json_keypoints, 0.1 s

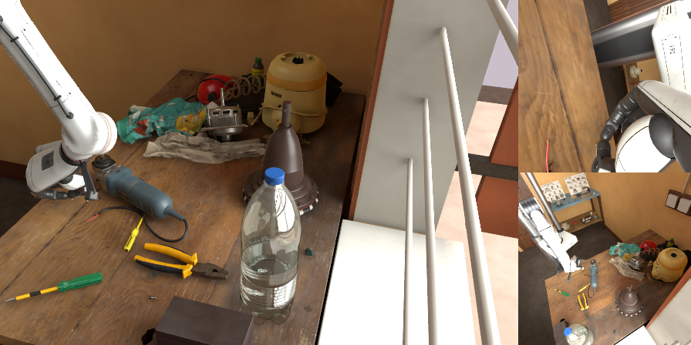R 412 -9 791, 11 54 -83, -99 3 -11, 0, tips 25 55 155, 26 76 157, 9 62 96, -14 59 85, -30 57 77. Base. Camera 711 -999 1511, 14 81 -56, 99 -15 3
{"arm": {"points": [399.3, -74.1, 891.0, 422.3, -9.5, 792.0, 402.4, -8.8, 789.9], "thumb": [25.0, 55.3, 155.0], "index": [26.2, 75.7, 157.2], "middle": [9.4, 61.8, 95.6], "ring": [-14.4, 59.3, 85.1], "little": [-30.4, 57.4, 77.2]}, "base": [0.0, 0.0, 0.000]}

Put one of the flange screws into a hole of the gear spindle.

{"arm": {"points": [403.2, -69.0, 896.2, 425.8, -6.2, 795.9, 405.9, -5.5, 793.9], "thumb": [25.7, 58.7, 153.8], "index": [26.4, 72.7, 155.9], "middle": [9.3, 62.0, 95.9], "ring": [-14.6, 59.3, 85.0], "little": [-30.0, 57.3, 76.6]}, "base": [0.1, 0.1, 0.000]}
